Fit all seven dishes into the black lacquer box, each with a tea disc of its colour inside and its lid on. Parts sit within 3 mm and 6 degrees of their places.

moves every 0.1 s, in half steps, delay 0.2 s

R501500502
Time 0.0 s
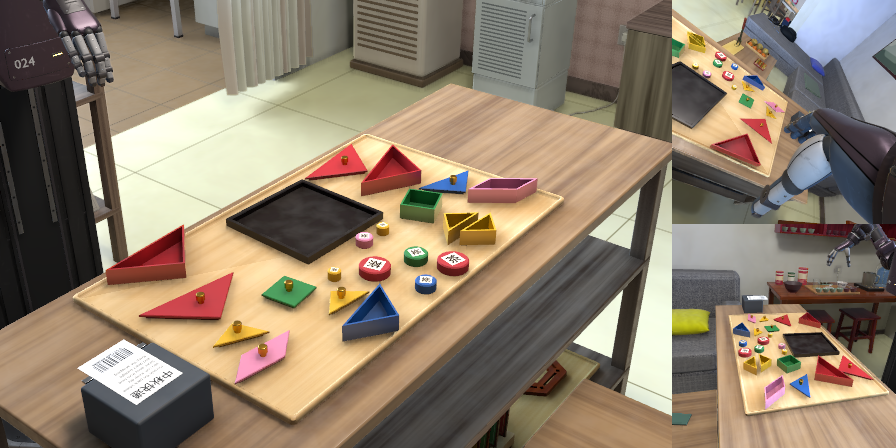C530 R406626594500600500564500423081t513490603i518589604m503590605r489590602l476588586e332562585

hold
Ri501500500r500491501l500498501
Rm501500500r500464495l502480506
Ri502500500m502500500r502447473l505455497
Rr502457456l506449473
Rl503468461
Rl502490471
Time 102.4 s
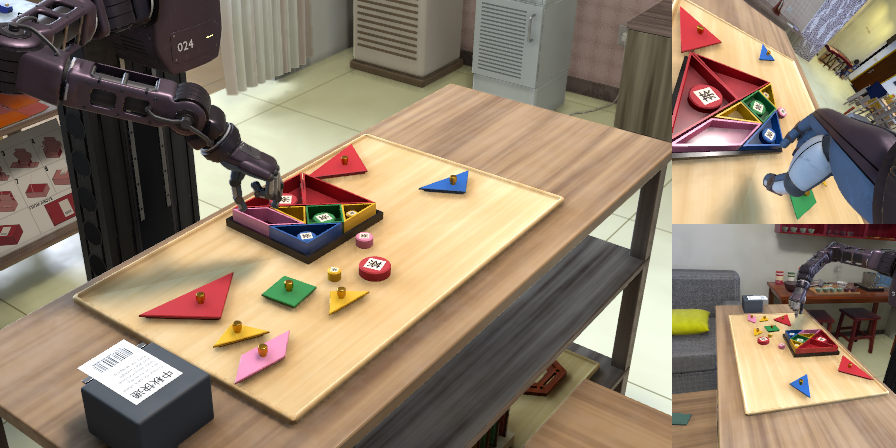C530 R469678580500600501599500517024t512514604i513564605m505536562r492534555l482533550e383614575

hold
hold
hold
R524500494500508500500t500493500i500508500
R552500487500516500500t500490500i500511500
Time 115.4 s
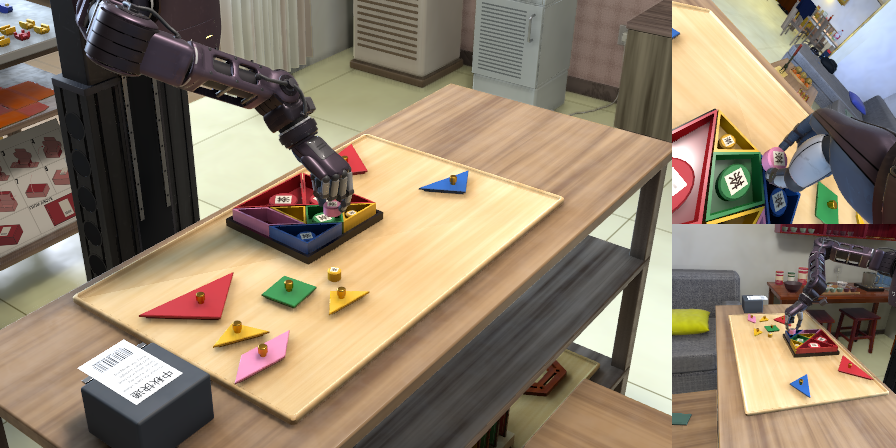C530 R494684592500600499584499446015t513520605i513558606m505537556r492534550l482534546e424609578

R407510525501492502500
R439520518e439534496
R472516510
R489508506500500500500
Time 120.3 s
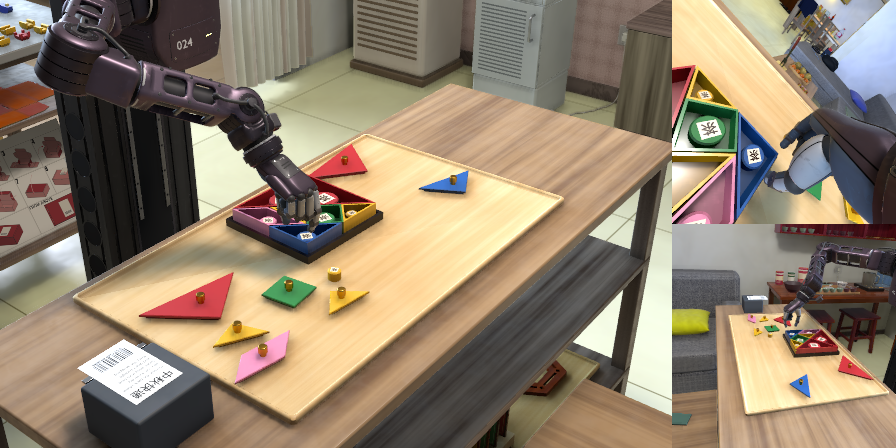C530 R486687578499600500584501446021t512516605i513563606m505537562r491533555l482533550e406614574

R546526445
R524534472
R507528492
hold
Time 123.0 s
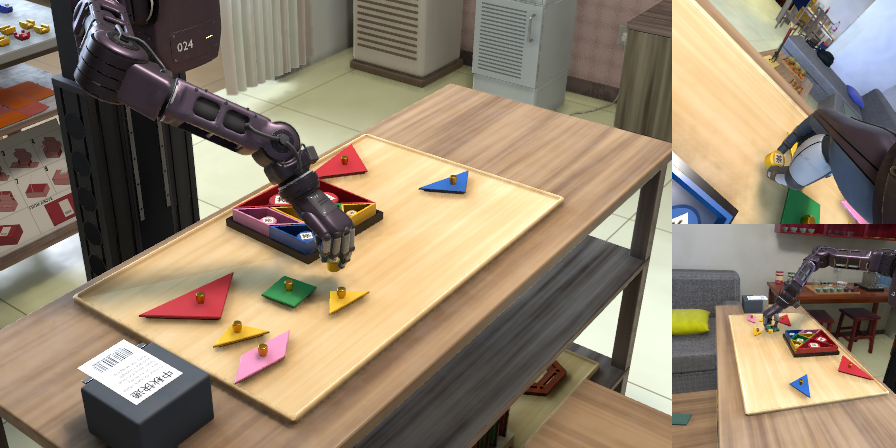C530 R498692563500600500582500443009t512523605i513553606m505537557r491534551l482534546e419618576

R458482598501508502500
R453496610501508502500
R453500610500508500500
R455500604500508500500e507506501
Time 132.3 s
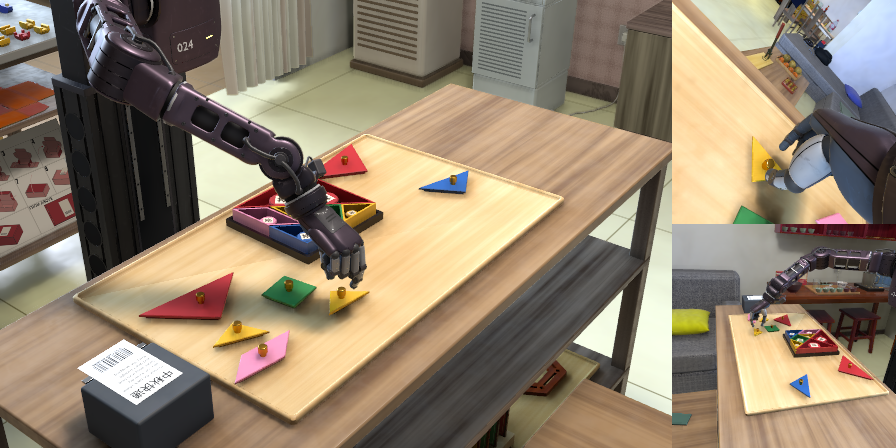C530 R501692547500600500582500442017t513519604i513560606m506537562r492533555l482533550e423620577

R500514504t500504500i500494500
R500526504
R500530504t500504500i500493500
R499522503t500504500i501493500e506508503
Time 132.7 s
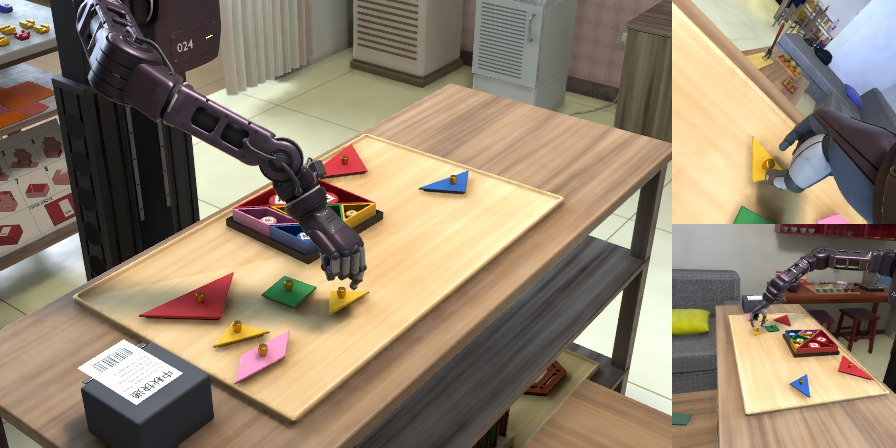C530 R502692547500600500582500442015t513520604i513559606m506537562r492533555l482533550e424620577

R499512503t500504500i501493500
Rt500504500i501493500
Rt500504500i501494499
Rt500503499i501494498
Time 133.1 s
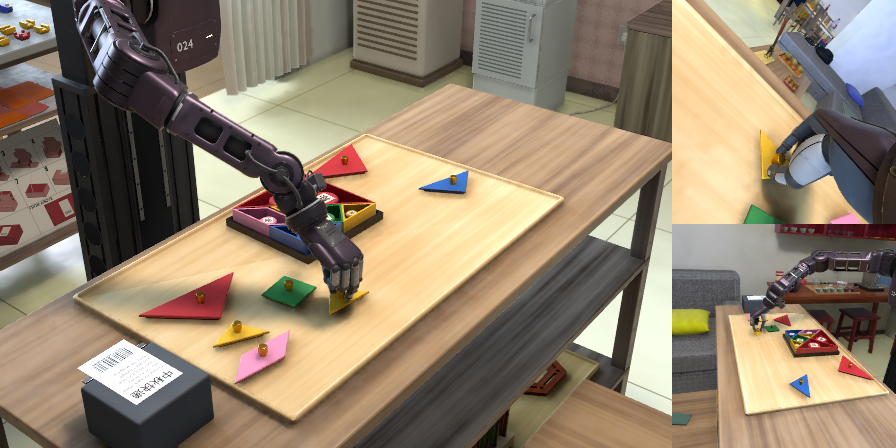C530 R502697547500600500582500442006t513525604i513550606m506537562r492533555l482533550e425622578

Rt500507498i501490496m500500498r500501498l500500499
Rt501512496i502487495m500500497r500500497l501500498
hold
R499494503t501513496i502487495m500500497r500500498l501500498
R499472503r500500498l500500498
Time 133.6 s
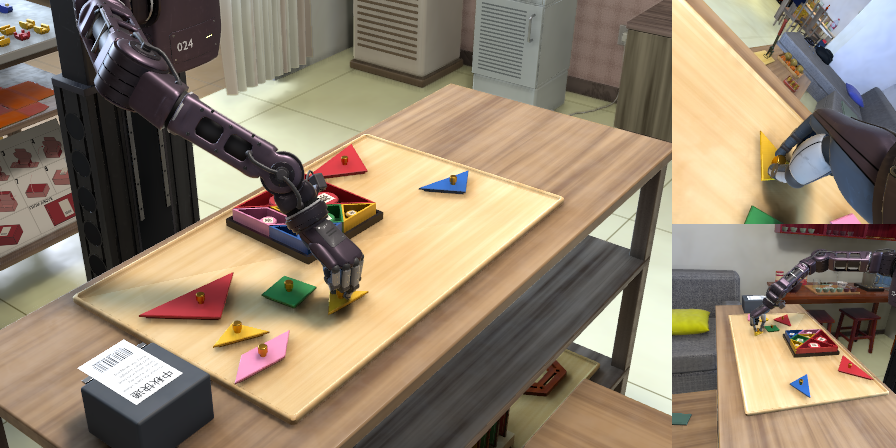C530 R502697547500600500582500442004t512526604i513547606m506537561r492534554l482533549e425622578

R501444506m500500497r500500498
R502420526
R504412552500498500500t502512496m500500497r500500498l500500498
R507436584500496500500e488448499
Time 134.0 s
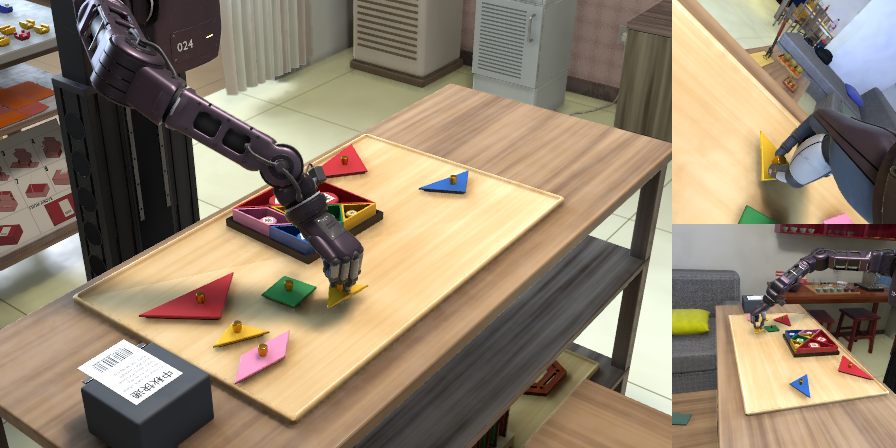C530 R501693547500600500582500442003t512526604i513547606m506537557r492534551l482533547e424620577

R511468612500494500500
R513490629500494500500m500500498r500501498l500501498
R511498630500494500500
R511500630500494500500
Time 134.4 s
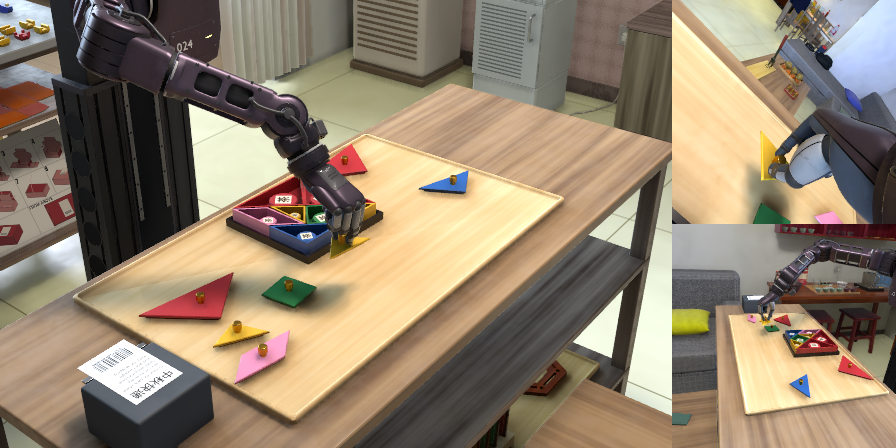C530 R503681559500600500583500444003t513526604i513547606m506537555r492534549l482533545e421610577

R511500630500494500500e539494514
R510500623501494502500m500501499r499501499l500501499
R510504610501494502500
R506520573
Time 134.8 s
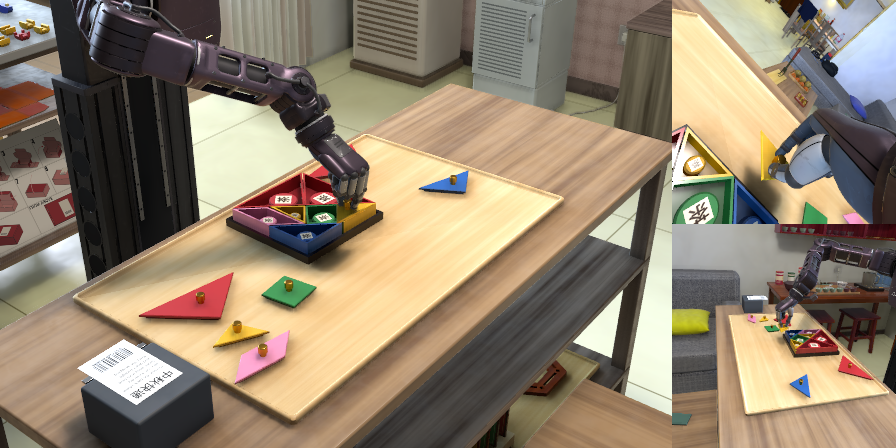C530 R505680587500600499585499447003t513526604i513547606m506537553r492534548l482534543e426609579

R503532541502498499500
R501524515
hold
hold
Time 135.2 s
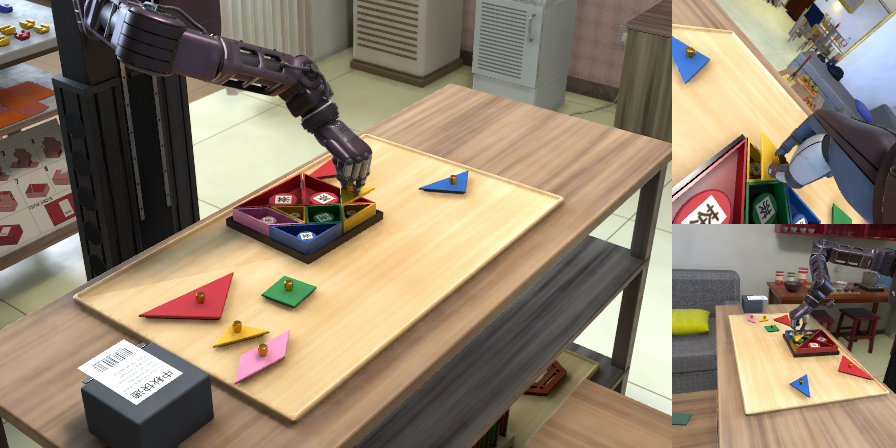C530 R506684603500600500586500450004t513526604i513547606m506538552r491535547l482535542e433612582

hold
R502510504498498501500
R504520503
R504522503
R501516502
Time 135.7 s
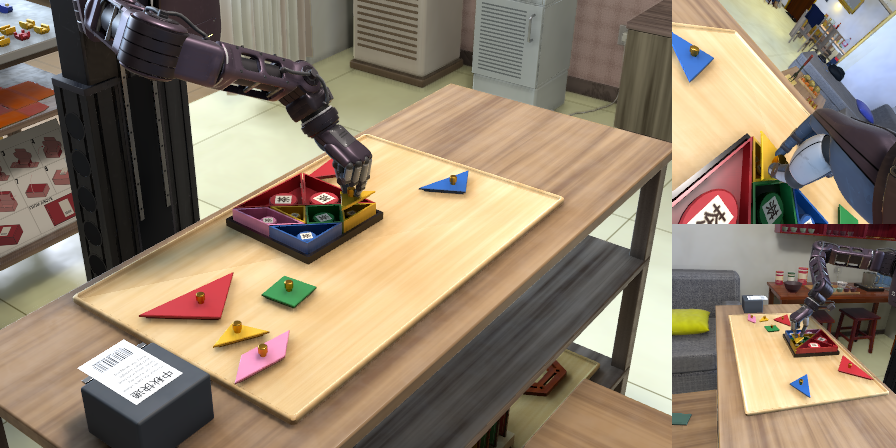C530 R507685604500600500587500450004t513526604i513547606m506538552r491535547l482535542e434613582

R499512503e506504503
R499510503
hold
R499502503
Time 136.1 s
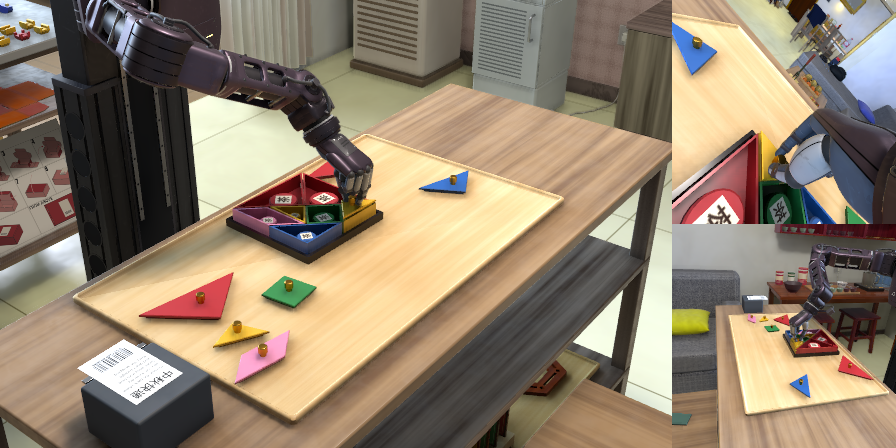C530 R507689604500600500587500451004t513526604i513547606m506538552r491535547l482535542e435615582

hold
hold
Rt501506499i501494498
R501502502t501500500i500499500
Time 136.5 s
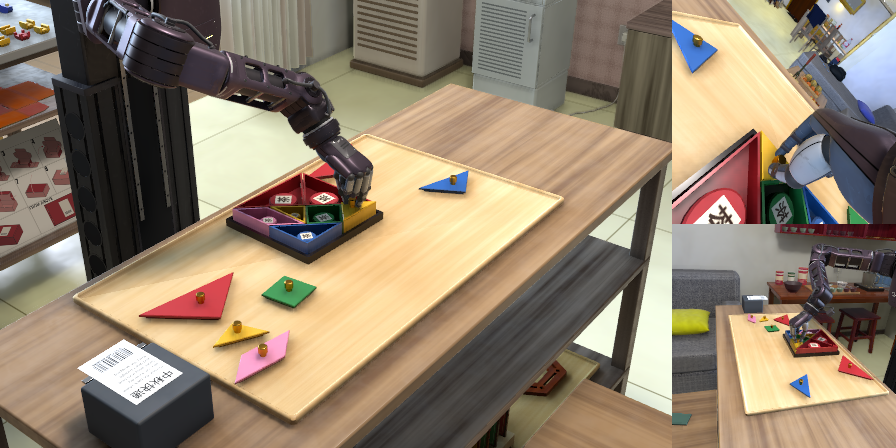C530 R507690604500600500587500451004t513526604i513547606m506538552r491535547l482535542e435616582

Rt500498500i500502500
Rt500496500i499504500
R499494503t500491500i499513500m500500502r500500501l500500501
R499484503i499515499m500497504r500499505l501498504
R501474502t500498500m500499504r500499504l500499503
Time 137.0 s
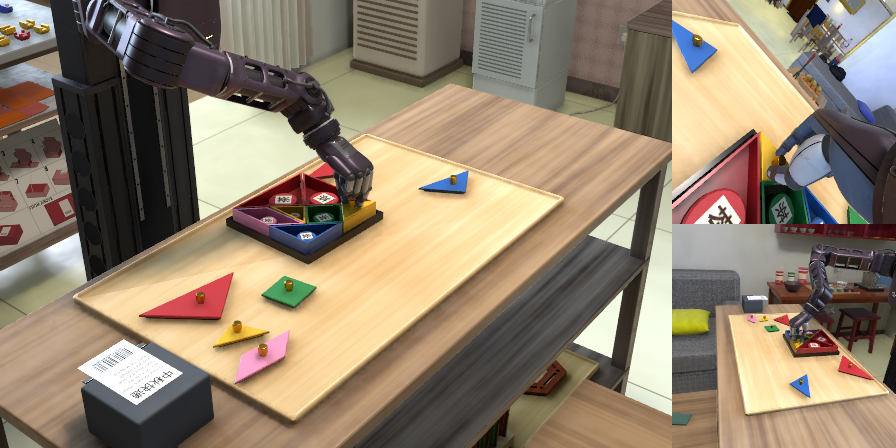C530 R507690604500600500587500451008t513523604i513549605m506538552r491535547l482535542e435616582

R505470504i500503500m500499506l501498505
R520474517500494500500i500498501m499500505r500500502l500499503
R543484534498488501500m499500505l501499503
R571492554500482500500i500498500r500500502e562494538
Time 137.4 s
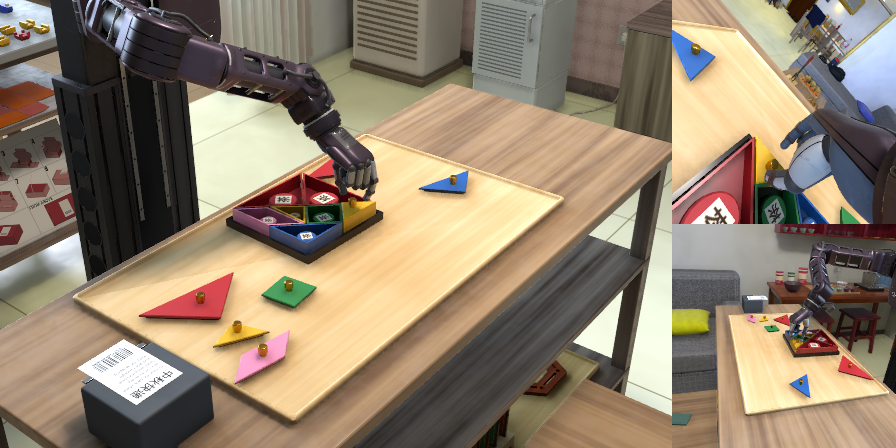C530 R508685604500600500587500451018t513518604i512562605m506536559r491534551l482533547e435613582

R590498568500476500500r500500502e576498551
R600498576500472500500l500500501e581508561
R604500579500472500500r500500502e582516570
R606500578499472498500e579520578
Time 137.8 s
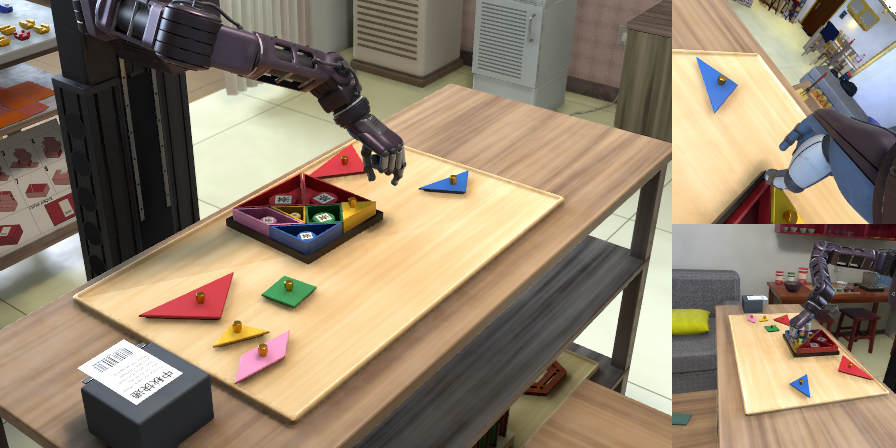C530 R522684615499600499593500464016t513519604i513560606m505536562r492534554l482532549e446612589

R607500580501472497500e574522586
R597508574501474497500
R586516566501478497500e550566580
R556534543499486498500e528580558
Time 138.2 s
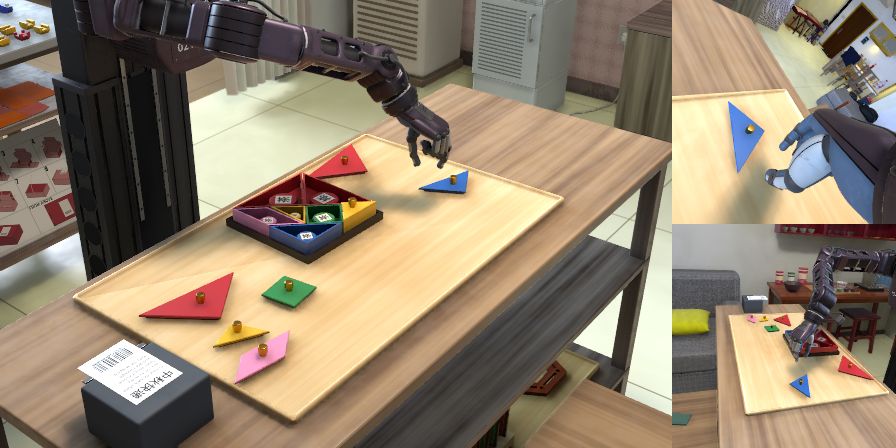C530 R543684630499600500598501482016t513519605i513560605m505536562r492534555l482532550e462616604

R526544520e515570537
R507532505499498498500
hold
hold
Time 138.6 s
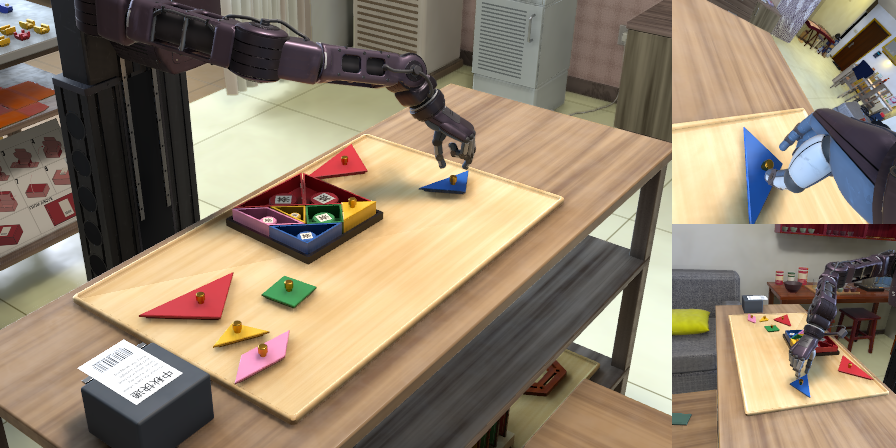C530 R553691638499600500600501491016t513519605i513560605m505536562r492534555l482532550e469628617

hold
R500512500t500505500i500494500e499518503
R500526500500498500500e497532506
R498530501t500505500i500494500e497534508
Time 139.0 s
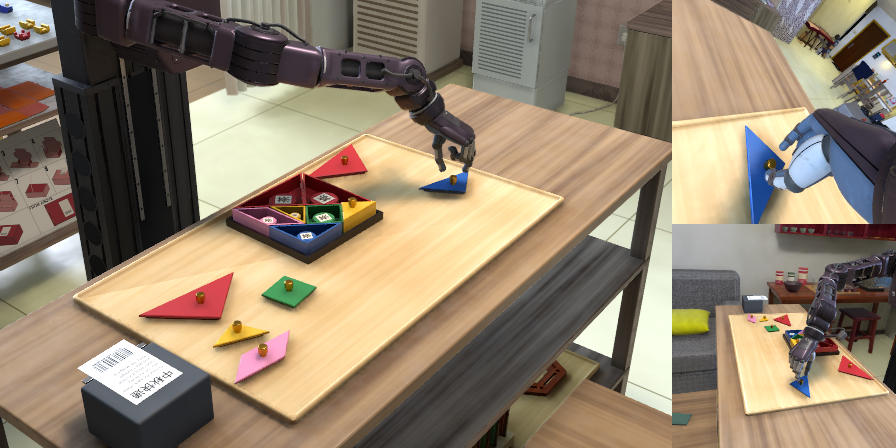C530 R553692638500600500600500491016t513519605i513560606m505536562r492534555l482532550e469630618

R498522501t500504500i501494500e497526506
R499512503t500504500i501494500
Rt500504500i501494500
Rt499505500i500494500
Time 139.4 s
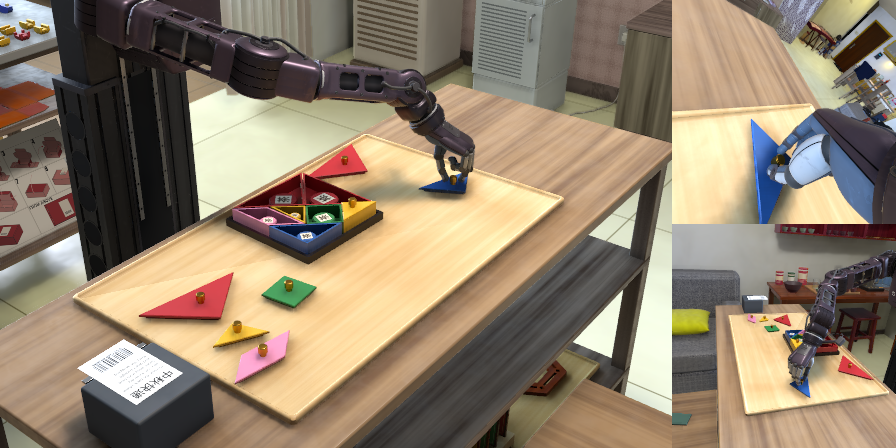C530 R553697638500600500600500492006t513525605i513552606m505536562r492534555l482532550e468636619

R498500501t500502499i500497499
Rt501506498i501493497m500500499r500500499
Rt501510496i502489495m500500497r500500497l501500498
Rt501513496i502487495
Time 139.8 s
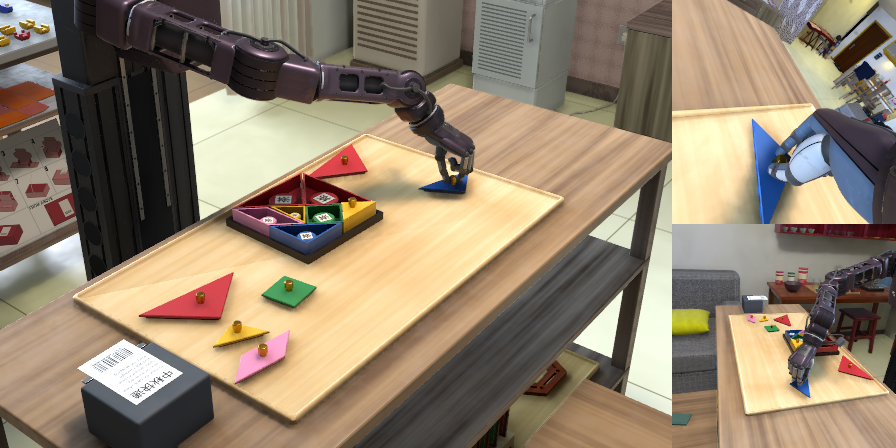C530 R553697638500600500600500492004t512527605i513549607m505536562r492534555l482532550e468637619

R498494501i502488496m500500497
R498472501m500500497r500500498l501500498e497496490
R496444500500502500500r500500498e494490480
R480420488500504500500m500500497r500500498l500500498
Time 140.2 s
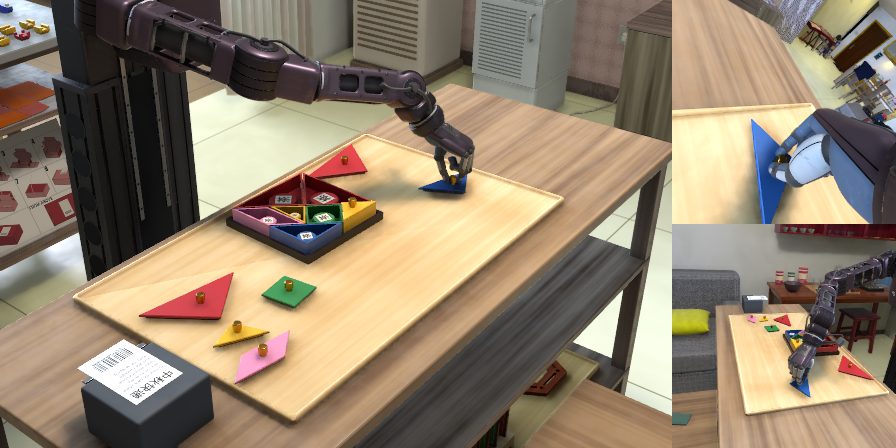C530 R553697638500600500600500492002t513527604i513548606m505537559r492534553l483532548e468637619

R459414469500510500500t501510497i501490496r500500498l500500498
R431438446500516500500t501509498i501491497m501500498r500500498
R410470432500520500500t502510497i502490496m501500498r500500498l500501498
R399492422501522502500t502512497i502489496m500500498r500501498
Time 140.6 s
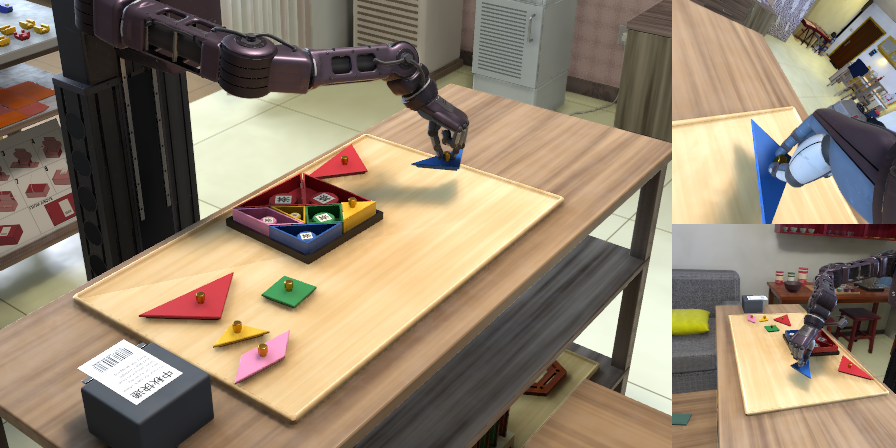C530 R548682634500600500599500487003t513527604i513548606m505537556r492534550l483533545e464632611

R395498419501524502500t502513496e414492416
R395500419501524502500m500501498l500501499e411482424
R396500421500524500500t501512496r500501499e407484433
R396502421501524502500e405490443
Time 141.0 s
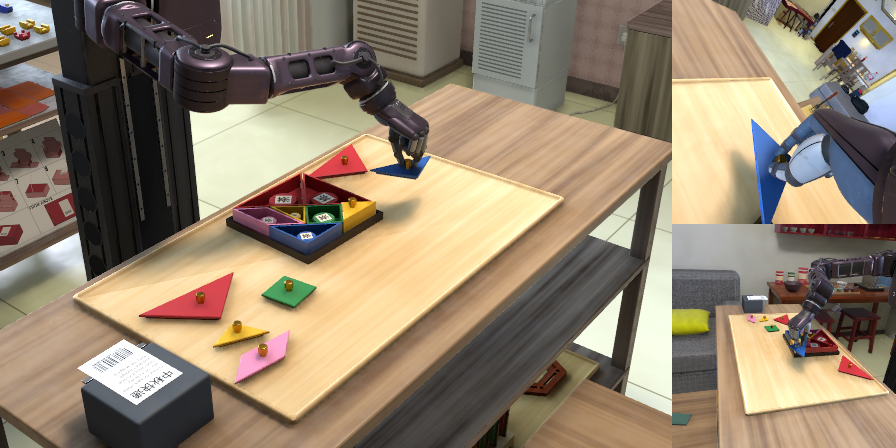C530 R529680618501600500596499472003t513527604i514548606m505537554r492535548l482534544e449630592

R395502419499524503500
R396502421499522503500
R400502424501522502500
R404502428501522502500
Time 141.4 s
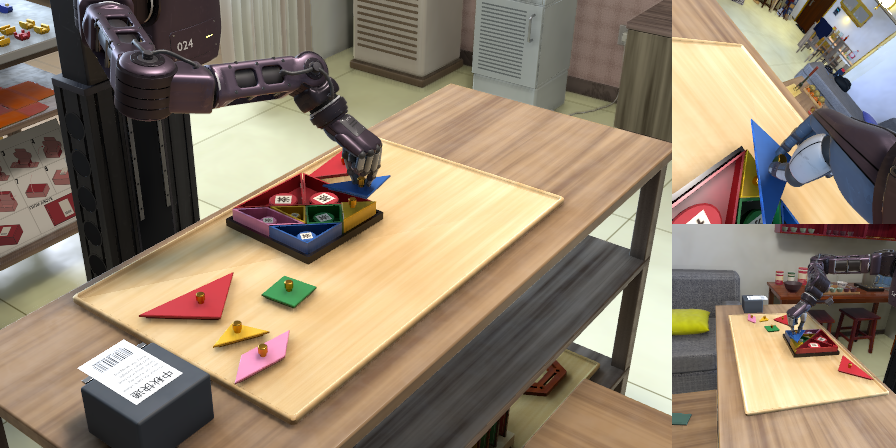C530 R508680601501600500590499456003t513527604i514548606m506538552r492535547l482534543e430627580

R414504434500520500500e410490483
R440518454498514501500t501508498i501492497r499501499l500501500e439496491
R468530478500508500500t501505498i501495498m500500501r500501500
R489526492m500499502r500500501l500500501
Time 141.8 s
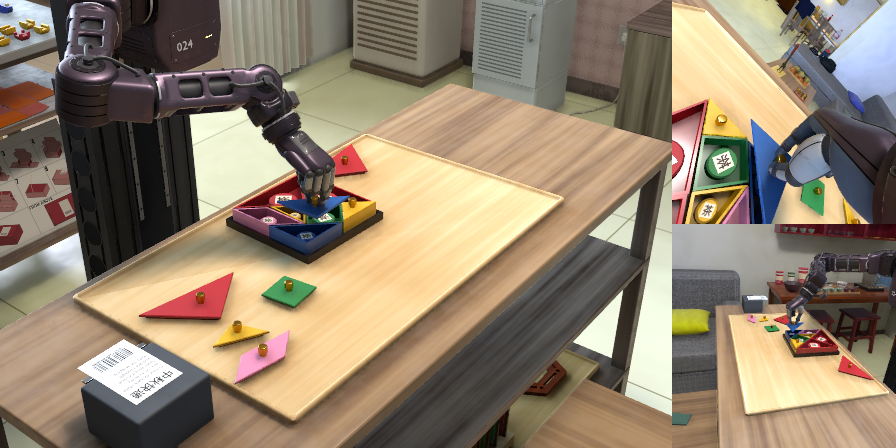C530 R490681587501600500583499444003t513527604i514548606m506538552r492535547l482534543e409627574

R497510499m500499503r500499502
R499502503499500503500r500499502l501499502
hold
hold
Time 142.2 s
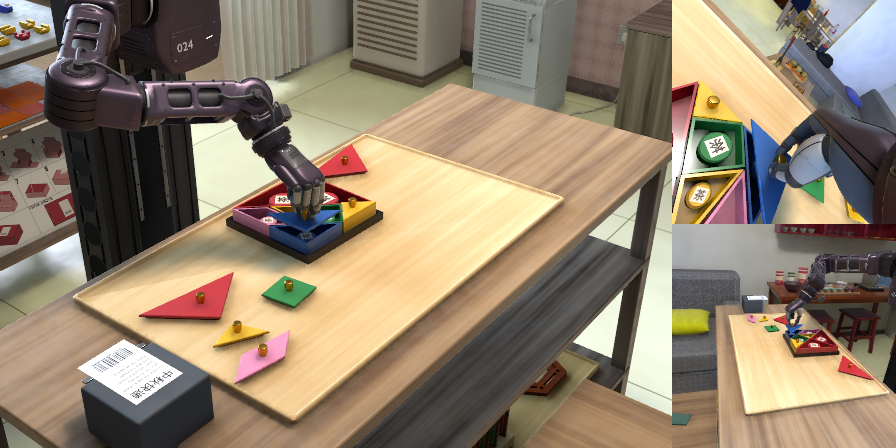C530 R487685585501600500582500442003t513527604i514549605m506537554r492535548l482535544e405628574

R502508504499502498500
R503518505497504495500
R502522504
R502518504
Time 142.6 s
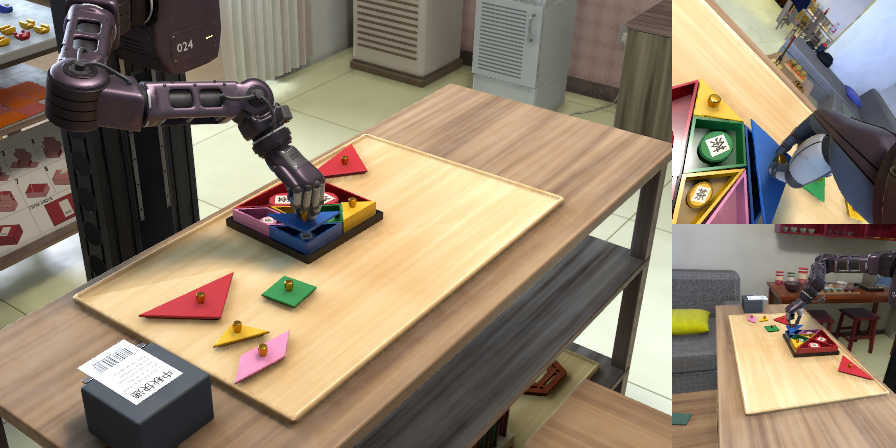C530 R487686585500600500581499442003t513527604i514549605m506537555r492535549l482534545e406628574

R501514502
R501510502
R499506503
hold
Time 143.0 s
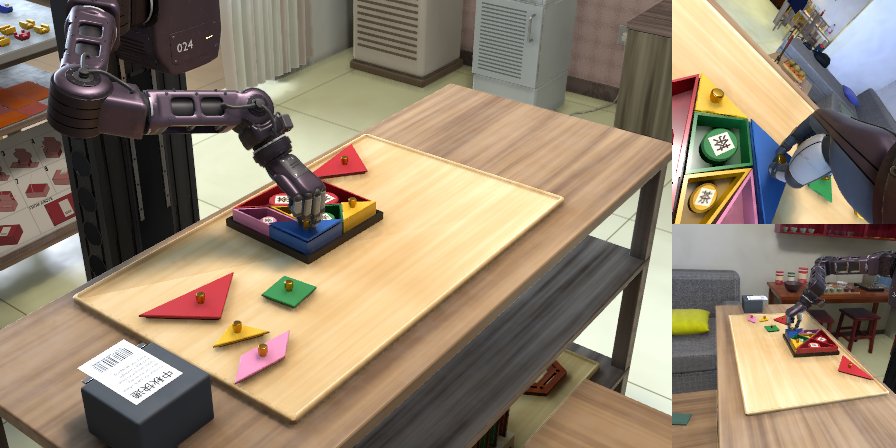C530 R488689585502600499581498441003t513527604i514549605m506537555r492535549l482534545e406631575

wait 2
R500500500t500503499i500497499
R500502500t500501500i500500501
Rt500498500i500502500
R499500503t500496500i500504500
R499494503t500491500i499511499m500500502r500500501l500500501
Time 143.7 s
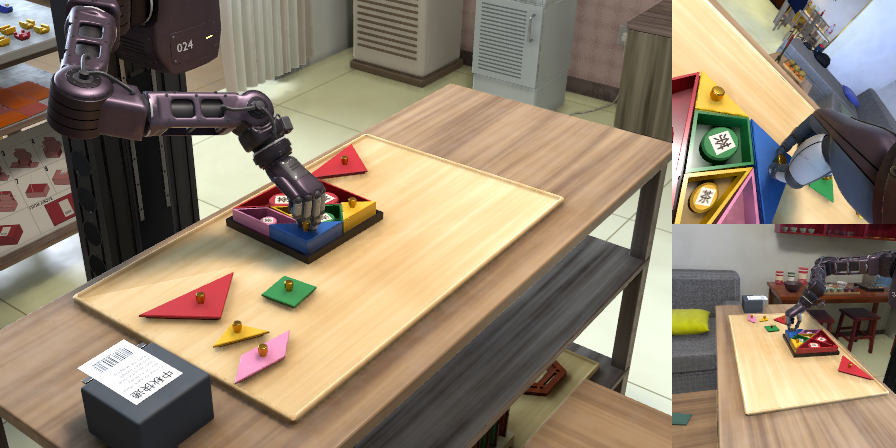C530 R488690585502600499581498441004t513526604i514549606m506537555r492535549l482534545e406631575

R501484502t500490500i499512499r500499503l500499502
R501474502t500495500i499508499r500498503l500498503
R499470498500498500500t500500501i500502500m499500505r500498503
R490474476500492500500r500500502l500500501
